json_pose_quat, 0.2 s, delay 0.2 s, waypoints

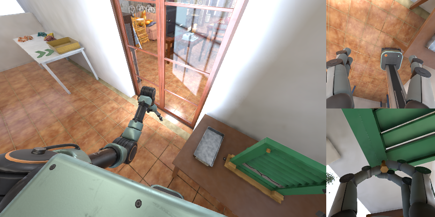R 376 -708 390, 93 -37 0, 35 89 28, 0, tips 0 -6 130, 12 18 132, -12 -2 129. L 545 236 332, 0 0 -100, 0 -100 0, 126, tips 0 75 145, 12 -74 147, -12 -74 147. Base. Head 17 50. Camera 128 19 980, 61 19 -77, 29 -96 0
{"right": {"position": [0.376, -0.708, 0.390], "rotation": [0.705, 0.229, 0.670, -0.032], "gripper": 0.000, "thumb": [0.000, -0.006, 0.130], "index": [0.012, 0.018, 0.132], "middle": [-0.012, -0.002, 0.129]}, "left": {"position": [0.545, 0.236, 0.332], "rotation": [0.001, -1.000, 0.000, 0.001], "gripper": 0.126, "thumb": [0.000, 0.075, 0.145], "index": [0.012, -0.074, 0.147], "middle": [-0.012, -0.074, 0.147]}, "base": [0.000, 0.000, 0.000], "head": [0.297, 0.871]}

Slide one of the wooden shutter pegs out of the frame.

{"right": {"position": [0.368, -0.705, 0.387], "rotation": [0.695, 0.366, 0.607, 0.120], "thumb": [0.000, 0.006, 0.121], "index": [0.012, 0.005, 0.125], "middle": [-0.012, -0.009, 0.124]}}
